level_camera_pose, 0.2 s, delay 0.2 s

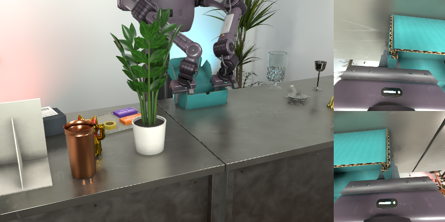R 51 581 1673, -18 88 44, -93 0 -37, 9. L 244 580 1753, -18 87 46, -93 0 -36, 10. Base. Camera 603, 0 36 93, 100 1 0
R513645668482588544407500463009 L561645688482587546407500464010 B500500500

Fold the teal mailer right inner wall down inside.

R512646669481585548407500463022 L561646688481586548407500464022
